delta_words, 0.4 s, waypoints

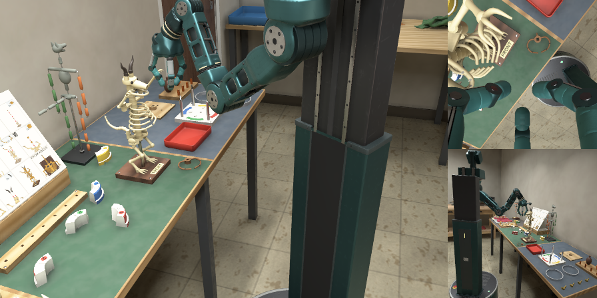R -191 489 1271, -6 100 1, 96 6 -29, 29, tips 0 -24 152, 19 11 151, -20 11 151. Base. Camera 1592, -2 50 87, 100 4 0

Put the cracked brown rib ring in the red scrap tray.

R right 35 down 158 away 31 tipnear 1 ccw 6 tipright 2 open 7t500497500i504502501m497502501 B500500500
